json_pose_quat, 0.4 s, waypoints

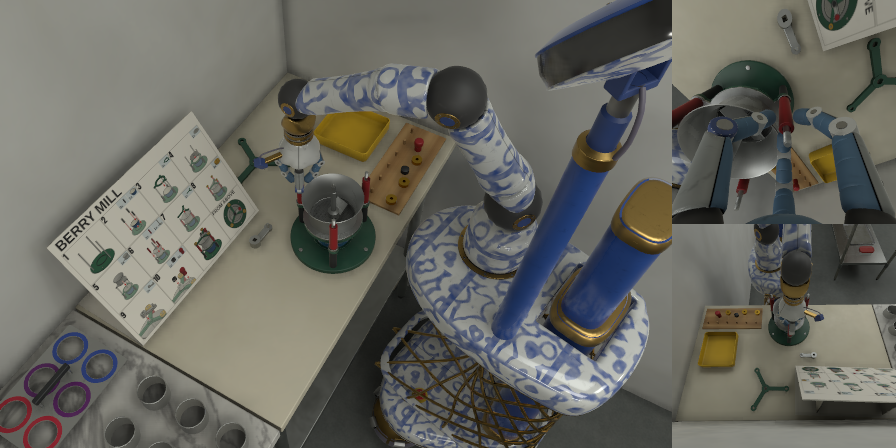R 466 187 164, 3 0 -100, 67 -74 2, 23, tips 0 -19 146, 18 10 147, -15 9 145. Base. Camera -158 788 1222, 38 -44 -82, -75 -66 1
{"arm": {"position": [0.466, 0.187, 0.164], "rotation": [0.007, 0.934, 0.358, 0.015], "gripper": 0.023, "thumb": [0.000, -0.019, 0.146], "index": [0.018, 0.010, 0.147], "middle": [-0.015, 0.009, 0.145]}, "base": [0.000, 0.000, 0.000]}

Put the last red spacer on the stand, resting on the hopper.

{"arm": {"position": [0.466, 0.188, 0.175], "gripper": 0.039, "thumb": [0.000, -0.029, 0.147], "index": [0.025, 0.014, 0.147], "middle": [-0.028, 0.015, 0.147]}}
